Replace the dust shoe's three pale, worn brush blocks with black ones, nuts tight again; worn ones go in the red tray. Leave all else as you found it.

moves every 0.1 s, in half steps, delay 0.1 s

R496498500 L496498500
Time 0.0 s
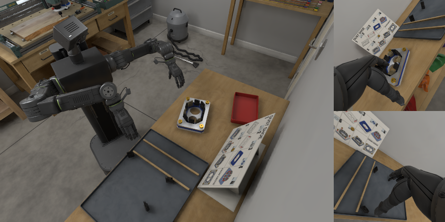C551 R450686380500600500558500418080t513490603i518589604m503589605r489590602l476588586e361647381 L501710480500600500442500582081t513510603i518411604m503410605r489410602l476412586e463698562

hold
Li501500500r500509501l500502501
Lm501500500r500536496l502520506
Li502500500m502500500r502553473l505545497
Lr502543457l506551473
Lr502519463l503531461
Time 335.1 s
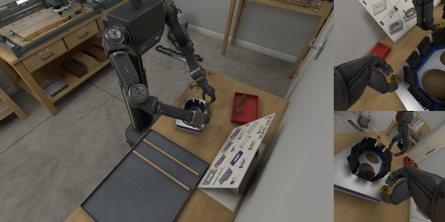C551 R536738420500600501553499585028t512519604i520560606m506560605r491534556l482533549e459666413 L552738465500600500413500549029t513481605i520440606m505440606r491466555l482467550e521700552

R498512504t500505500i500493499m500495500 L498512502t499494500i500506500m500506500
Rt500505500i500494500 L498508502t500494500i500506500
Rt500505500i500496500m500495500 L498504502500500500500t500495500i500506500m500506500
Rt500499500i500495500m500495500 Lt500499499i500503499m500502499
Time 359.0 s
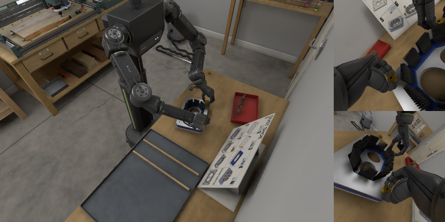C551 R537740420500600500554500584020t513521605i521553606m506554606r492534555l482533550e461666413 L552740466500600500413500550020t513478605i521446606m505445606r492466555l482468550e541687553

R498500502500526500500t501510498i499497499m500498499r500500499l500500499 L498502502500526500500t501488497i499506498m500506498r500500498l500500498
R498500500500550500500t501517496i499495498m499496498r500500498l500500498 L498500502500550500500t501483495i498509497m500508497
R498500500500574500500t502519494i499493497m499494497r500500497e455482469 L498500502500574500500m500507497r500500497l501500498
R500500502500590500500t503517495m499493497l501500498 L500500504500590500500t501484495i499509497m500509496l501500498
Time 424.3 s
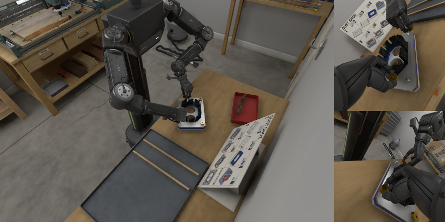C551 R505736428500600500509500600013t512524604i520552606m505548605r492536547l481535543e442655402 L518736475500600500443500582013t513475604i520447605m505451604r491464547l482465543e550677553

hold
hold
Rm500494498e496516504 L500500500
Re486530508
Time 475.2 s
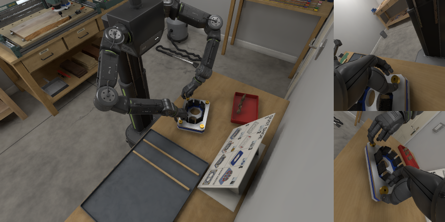C551 R507736428498600498581503559029t513519605i520561606m505560606r491534553l482533547e427656400 L522735474502600501587498549029t513481604i519440605m505440605r491466552l482467549e561652543

R504494502504402498500r500500502l500500501 L492496504496398504500r500500502l500500501e511486540
R502498504504402498500l500500501 L488498504496402504500l500500501e493550572
R502506506504390498500m501500499l500500501 L488506502496390504500r500500502e468616605
R500510506502386500500 L498512500496382502500e448642605
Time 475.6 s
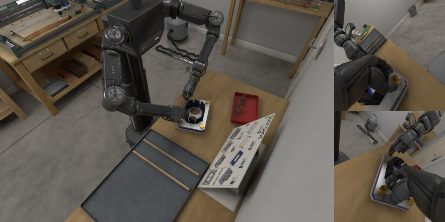C551 R508736427499600499539501592029t513519605i520561606m505560606r491534555l482533549e436658402 L520736475500600502551498586029t513481604i519440605m505440605r492466554l482467550e561656552

R500518506502412500500r500499501l501500501 L508518500496402498500e447616577
R500522504 L512522500
R500522500 L508522502
R498518500500492500500t500505499i500495499m500497500 L502520500t500497500i500504500m500504500
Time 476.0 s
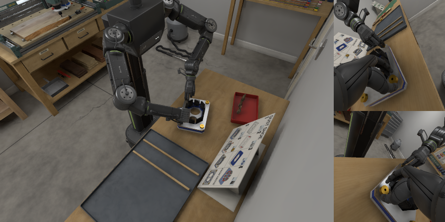C551 R508739428500600500503500600029t513518605i520561606m506560605r491533556l482533550e445661405 L521739475500600500512500599029t513481604i519440605m505440605r492466555l482467550e555670561

Rt500506499i500493499m500496500 Lt500495500i500505500m500505500
Rt500505500m500496501 L498506500i500505500m500505500
Rt500503500i500496500m500496500 Lt500496500i500506500m500505500
R498500502498502500500t500498500i500501500m500495500 L500500502500502500500t500498500i500506500m500500499
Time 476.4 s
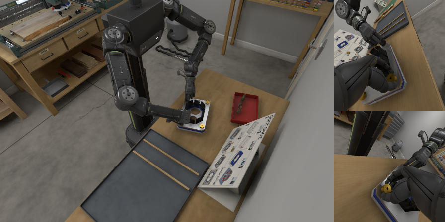C551 R508740428500600500502500600020t513523605i520555605m506556606r491533556l482533550e446662405 L521740474500600500510500599020t513477605i520446606m505444606r492466555l482467550e554671561

R498500502500514500500t500500499i500499500m500499500 L500500502500514500500t500497499i500502499m500502499
R498500502500532500500t501507498i500497499m499497499r500500499e480496492 L500500502500532500500t500490497i499504498m500505498r500500498l500500498
R500500502500560500500t501513497i499494498m499495497r500500497l500500498 L498502502500556500500t501486496i499506497m500508497l501500498
R498500502500584500500t501510498i499495499 L496500502500576500500t500489497i499506498m500507498r500500498
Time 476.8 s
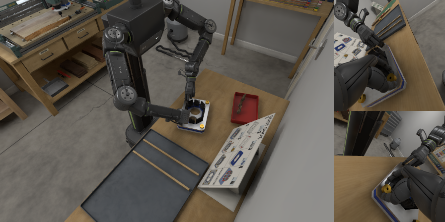C551 R508740428500600500515500599018t512523604i520554605m505554605r491533555l482533549e443661404 L521740474500600500524500597017t513476604i520447605m505445605r492466554l482467549e556667559

R498498502500594500500t501511498i499495499m500495498e436484481 L498498502500582502500t500488497i499506498r500500498l501499498
R498498502500594498500r500500498l501500498 L502498502500580500500r500500498e530386391
R498498502500594498500t501512497r500500498 L508498500500578498500t502485495m500507497r500500498l500500498
R498500502500598498500t502513496i499494498m500494498r500500498l500500498 L508498500500580498500r500500498l500500498
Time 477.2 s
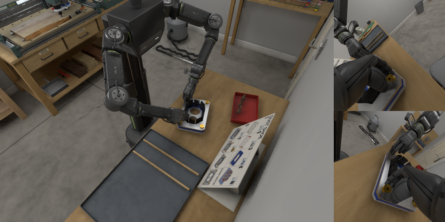C551 R508740428499600499560501580018t512524604i520554605m506555605r492533552l482533546e433658401 L521741475500600500562500578016t513475604i519448605m505446605r492466551l482467547e562652545

R500500504500602500500t503515496i499493498m499493497r500500498l500500498e456492495 L506498500500588500500m500508497r500500498
R500500506502606500500t503513496i499492497r500500498e442526509 L502498500500592504500t499487496i499507498r500500498l500500498
R502500506502608500500i499491497m499491496r500501498l500501498 L500496500500596504500
R502500504500610498500r500501498 L500498500500598504500t497488496r500499498l500499498
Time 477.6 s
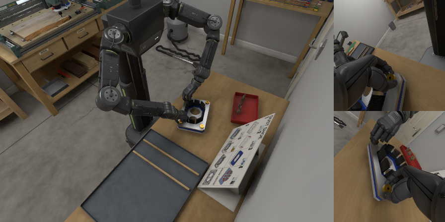C551 R508740429498600500593501537016t511526604i520553605m506556606r492533549l482534544e425660402 L522741475501600501591499542016t516474604i520447605m505445605r492466549l482467544e560656541

R502500500498606498500t504513496i499493498 L498498500500598502500e473518437
R502498500498586496500t505513496m499490496r500501499l500501499 L498498500500598502500
R500498498498560496500 L498498500500592500500e469504425
R500498500498534498500 L498498500500574500500t496487496r500499499l500499500e475494436
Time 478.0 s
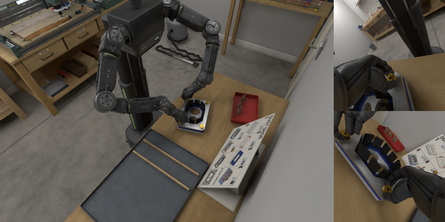C551 R508740429500600501600501490016t512525604i520553605m505555605r492535548l482535543e419669407 L522741475500600500600500492016t516475604i520447605m505446605r492465548l482466543e556658532

L498498500500552500500
Rt503513496i498495498m500492497r500501499 L498498500500530500500
Rt503510497i499496499m500494498
hold
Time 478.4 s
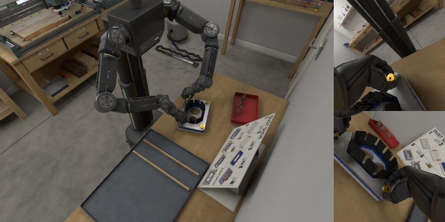C551 R508740429500600500599500483017t513524604i520553605m505555605r492535547l482535543e419670408 L522740475500600499595500470016t515475604i520448605m505446605r492464547l482465543e554657526

Ri499496499r500501500
hold
hold
Lt495486495i499506498m500507497
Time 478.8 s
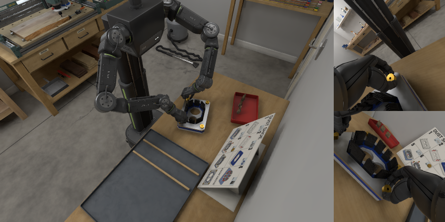C551 R508740429500600500599500483017t513524604i520553605m505555605r492536547l482535543e419670408 L522740475500600500595500469016t515475604i520448605m505446605r492464547l482465543e553657526

Rt501506499i500497500m500496499 Lt497492498i500503499m500504498
Rt500501500i500499500m500499500 Lt500499500i500501500m500501500
R498496500500498500500t500499500i500501500m500501500 L496496500500498500500t501501500i500499500m500499500
R498490500500492500500t500499500i500502500m500502500 L496490500500492500500t500501500i500498500m500499500
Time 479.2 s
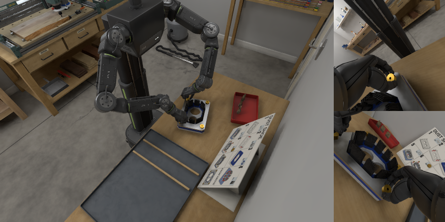C551 R508740429500600500599500484019t513523604i520554605m505556606r492536547l482535543e419670408 L522740475500600499595500469018t515477604i520447605m505445605r492464547l482465543e553657526

R498484500500484500500t500498500i500502500m500502500 L498482502500484500500t499502500i500498500m500498500
R500476502498470500500t500498500i500502500m500502500 L498476502500470500500t499502500i500497500m500497500
R498474504500450500500t500497500i500502500m500503500 L498474504500450500500t499503500m500497500
R498478504500422500500i500503500r500500501l500500501 L500478504500420500500t500502500i500497500m500497500r500501501l500501501e531480561
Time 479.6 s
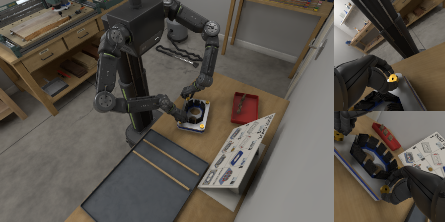C551 R508738428499600500600501497024t513521604i520557605m505558605r492536547l482535543e419667405 L522738474500600500598499482024t515479604i520444605m505442605r492464547l482465543e556656529

R498482502502400500500r500498505l500498504 L500482504500396500500t499501500i500497500r500502503l500500502e533478573
R500486496500390500500i500502500r500499503l500499503 L500486504500384500500t498501500r500501505l500501503e533468575
R502486492500388498500r500498504l501499504 L500490504500380502500i500498500r500501504l501502503e529460565
R504488494502396496500r500498503l500500502 L500492504498390502500l501502504
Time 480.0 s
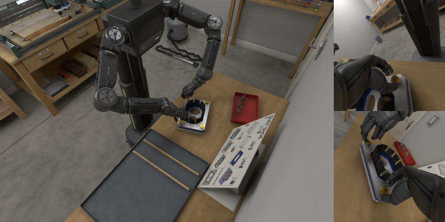C551 R507736428498600499587502549028t513519604i520560605m505560605r492535551l482534546e425657401 L522736475502600501593498537028t513481604i520441605m505440605r492466551l482466546e561651540

R504490500504412496500 L498494504496406502500r500500502
R504494504504426498500r500500502l500500501 L496496504496424502500r500500502l500500503e510440490
R502496504502436498500r500501502l501499502 L492498504498436504500e506472502
R500498502502442500500 L490498502498442504500r500500502e503530544
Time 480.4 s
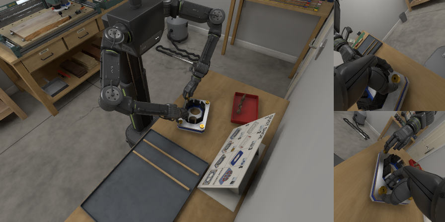C551 R508735428500600500558501581028t513519604i520560605m505560605r492533554l482533549e431657401 L522735475502600500567499575029t513481604i520440605m505440605r492466554l482467550e563643541

R500502504500432500500 L490502502500430504500e490600594
R500508504500408500500 L494510504498404500500e466652623
R500514504500402500500e588510520 L506516502498396498500e452652611
R500522504500426500500e574510519 L514520502496418496500
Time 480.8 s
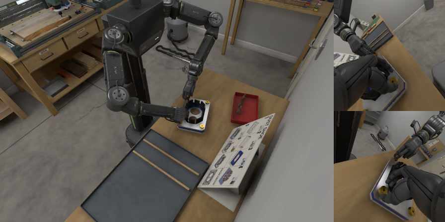C551 R508736428500600500519500598028t513519604i520560605m505560605r492534555l482533550e440660403 L520737475499600502531499595029t513481604i520440605m505440605r492466555l482467550e560660556

R500524502 L514522500
R498522500 L508522500
R498516500 L502516500498492498500
Le486522510
